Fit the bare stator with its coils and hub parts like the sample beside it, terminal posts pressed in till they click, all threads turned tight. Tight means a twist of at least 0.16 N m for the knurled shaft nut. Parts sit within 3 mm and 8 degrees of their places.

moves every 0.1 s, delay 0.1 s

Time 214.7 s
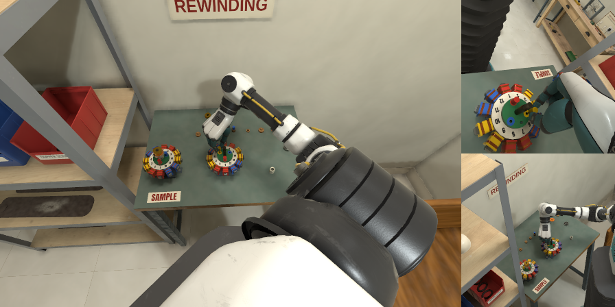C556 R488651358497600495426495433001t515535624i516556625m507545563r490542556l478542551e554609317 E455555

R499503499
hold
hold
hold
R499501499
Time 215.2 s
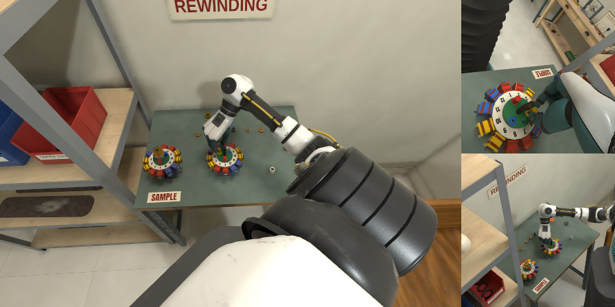C556 R488652358497600495426495433001t515535624i516556625m507545563r490542556l478542551e554609317 E455555

R499504499
R499504499
R500503499
hold
hold
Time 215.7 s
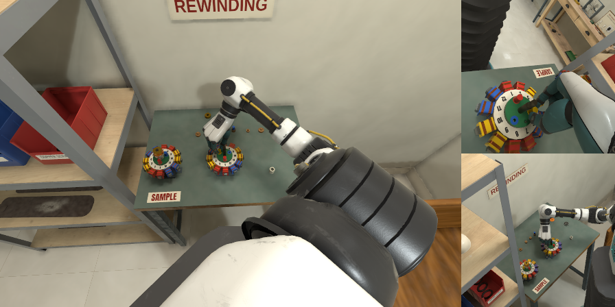C556 R488654358497600495426495433001t515535624i516556625m507545563r490542556l478542551e553610316 E455555

Rt502511497i502490497r500501500
R499499500t501504499i501496499
Rt500499500i500501500r500499500
R499498499t499497500i499503500r500499500
R500492499503499499500t499495500i499505500
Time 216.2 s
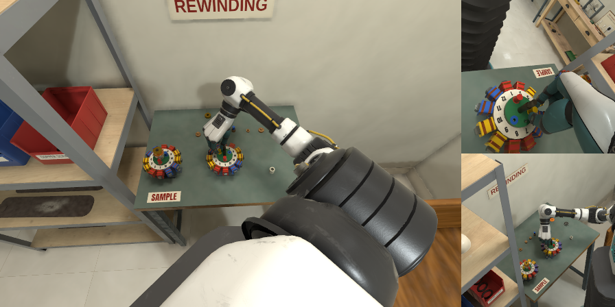C556 R488654358497600495426495433004t515533624i516558626m507545563r490542556l478542551e553610316 E455555

R502485498505499497500t500495500i499507499m500498504r500499504l500498504
R502487498t500497500i499505500m500499504l500499503
Rm500500506r500499507l501498506
Rt500501500m500500503
Rt500506500i501494500m499499507r500500506l501499505
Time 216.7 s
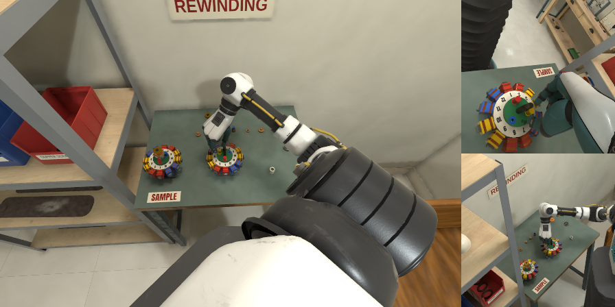C556 R489650358500600499427500432011t515529624i515565626m507544568r490540563l479539556e555609317 E455555

Rt500505500i501493500
Rt500505500i501493500
Rt500504500i501493500
Rt500504500i501493500
Rt500504500i501493499
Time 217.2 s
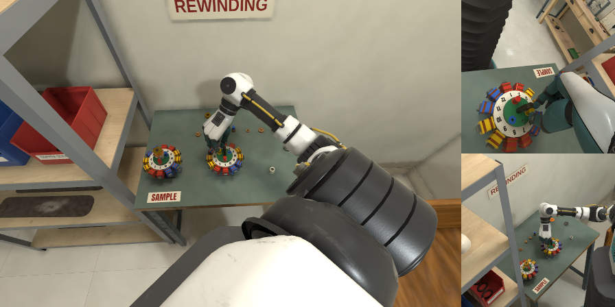C556 R489650358500600499427499432000t515536624i516556626m506543574r490541566l479539559e555609317 E455555

Rt500504500
Rt500504500
Rt500505500
Rt501510497i502490497r500500499
Rt501514494i502484494m501500497r500500497l500500497
Rt500505498i500493498l501500497
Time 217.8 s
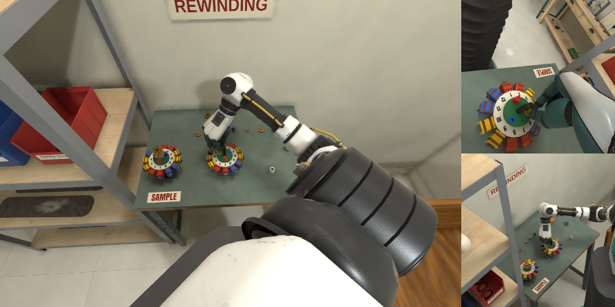C556 R489650358500600499427499432000t515541625i517551626m506543574r490541566l479539559e555609317 E455555

R500501499501501500500t501504499i501497499m500500497r500500497
R500503499t501504499i501499500m500500497r500500497l500501498
R500505500t500504499i501500500m500500499r500500499l500501499
R500505500t500504499m500500501r500500501l500500501
R501508500t500505498i500498499
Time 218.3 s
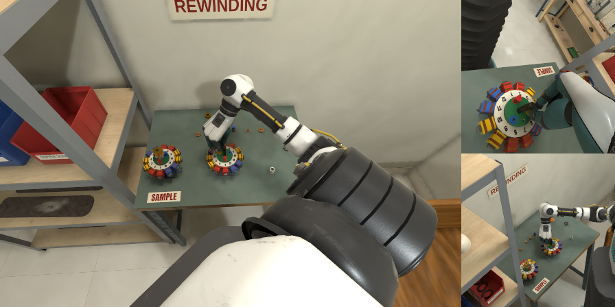C556 R489651358500600500426500433000t515539625i518550625m506543569r490540562l479540556e555609316 E455555

R501511501t500503499i499501500m500500502
R502513501t500504499i499501500m500500502r500500501l500500502
R503514502t502517494i502487494m500500501l500500501
R503515503t501512496i501493497m500500499r500500499l500500499
Rl500500499
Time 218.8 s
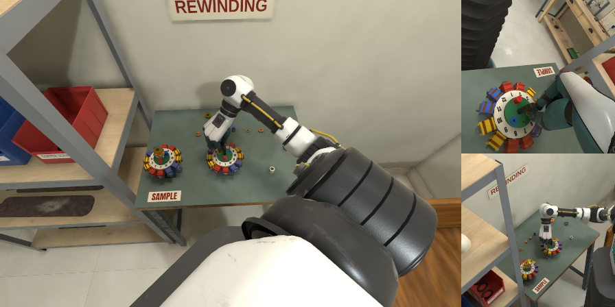C556 R489652359499600500426499432000t514538625i517547624m506543572r490540564l479539558e555610318 E455555

Rt501507499i500501501r499500500
Rt502513496i501493497m500500501
R502514503t502514496i501491497m500501500r500501500
R501507502t503515495i502490496m500500499r500501499l500500499
R500500501t503516495i502488496m500500498r500501498
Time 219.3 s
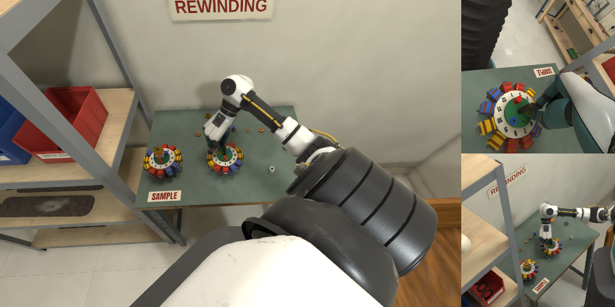C556 R489652359499600500426499432000t514540625i517550625m506544571r490541563l479539557e554609318 E455555

R499497500t503516494i503487494m500500497r500500497l500501498
R499495499i502486494r500500498
Rt502509496i499493497m500500499r500499500l501500500
Rt502496499i494508501m500500504r500500502l501499502
Rt503485501i493520502m500500506r500501503l501498503
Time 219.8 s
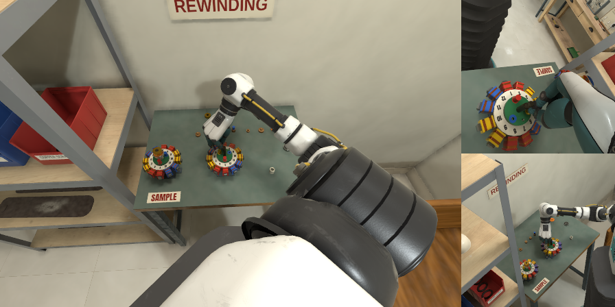C556 R489651358500600500426500433000t511545622i521545624m506544568r490541561l479540555e555609316 E455555

Rt505484502i496519502r500501503
Rt505489502r500500502l500500502
hold
Rr500499501
Rr500499501l500500501
hold
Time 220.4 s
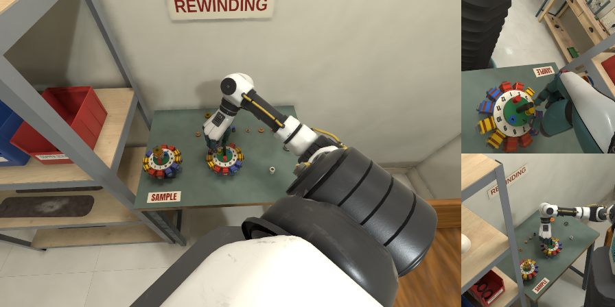C556 R489650358500600500426500433010t515529625i515564626m506544574r490540566l479539560e555609317 E455555

Rr500500501
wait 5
R498503497
R497507496
R498508497
R499506499t500506500i500494500
hold
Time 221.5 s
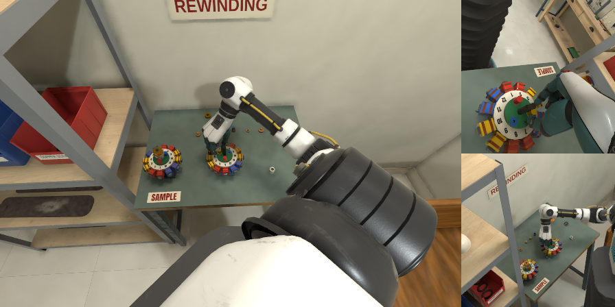C556 R489653357500600500426500433010t515529625i515564626m506544574r490541566l479539560e554611315 E455555

R499501499t500506500i501493500
Rt500501500i501493500
R499499499i501494500
Rt500503499i500497499
Rt500511497i501492497m500500499r500500499l500501499
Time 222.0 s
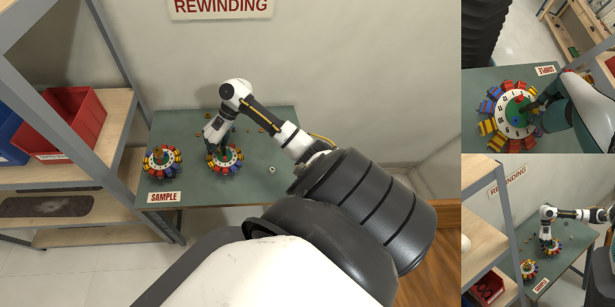C556 R488654357500600500426500433003t515533625i516557627m506544574r490541566l479539560e554611315 E455555

Rt501517495i502486494m500500497r500500497l501500497
Rt502520493i503482492
Rm500500497r500500497l501501497
R499496499m500500497r500500497l501500497
R499495499m500500497
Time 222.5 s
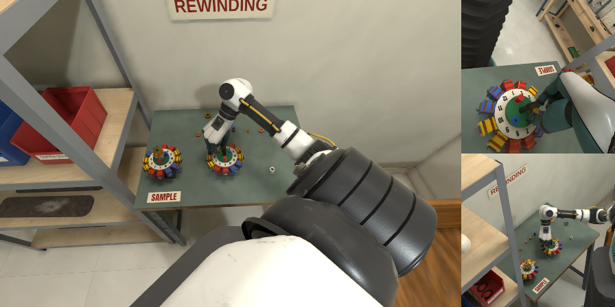C556 R488654357500600500426500433000t515535624i516556626m506544571r490540563l479540556e554611315 E455555

R499495499500499500500m500500497r500500497l500500498
hold
Ri503482493m500500497r500500497l500500498
hold
Rt501514496i503486495l500501499
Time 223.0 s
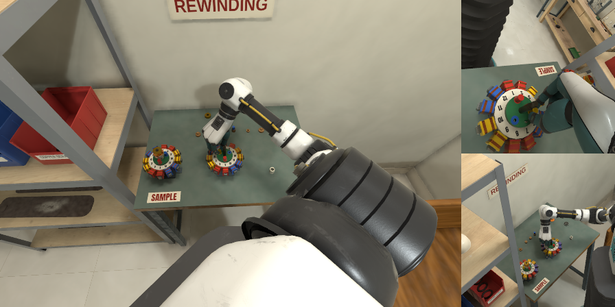C556 R488654357500600500427500432000t515535625i516556626m506544567r491540559l479539553e553611315 E455555

R499497498t500505499i501495499m500500501r500500501l500501500
R499499498t500499500i500501500m500500502l500500501
Rt500497500i499503500
R500499499t500496499i499505499
R500498499t500494499i499509499m500500502r500500503l500500503
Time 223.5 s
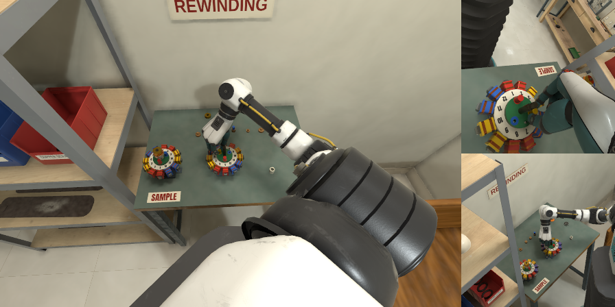C556 R488654357500600500427500432005t515531625i516558626m507544568r491540559l479540553e553611315 E455555

R500496499m500499504r500500504l500500504
R500490499t500498500i500505500
R501484502500503500500i500502500m500499503r499501503l500500503
R505482517500514500500m500500502r500500502
R509485532500526500500m500500502r500500502
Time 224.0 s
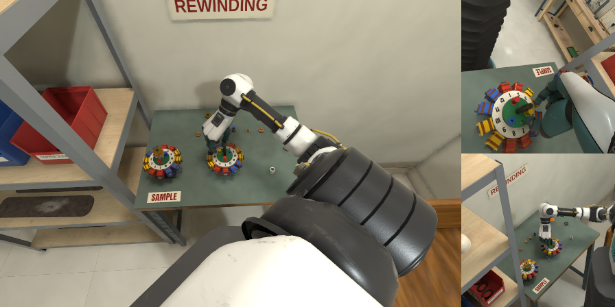C556 R489649360500600500421500438012t515527624i515566625m507543572r490541564l478539558e557607318 E455555

R512491540500533500500r500500502l501500501
R512496541500534500500
R512501542501534500500
R511505542501534500500
R511510542501535500500
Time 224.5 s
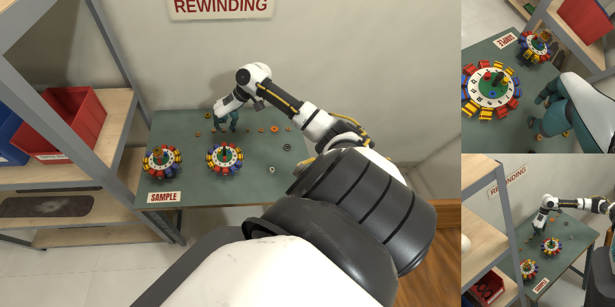C556 R496648382500600500400500495012t515527624i515566625m507543574r490541566l479539559e564599320 E455555

R511514541501534500500
R512523541501534500500
R511530539500532500500
R508533528500523499500
R504531515501514499500
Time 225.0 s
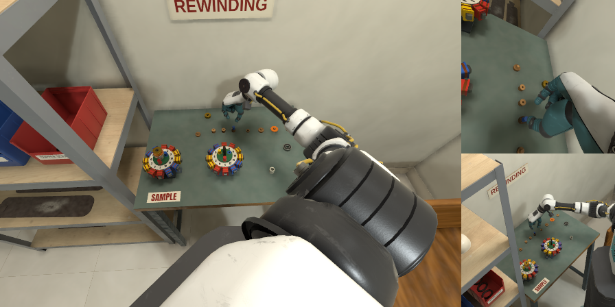C556 R502661402500600499413500549012t515527624i515566625m507543574r490541566l479539559e555606320 E455555

R501519505
R499506500501502499500
hold
hold
R500499498
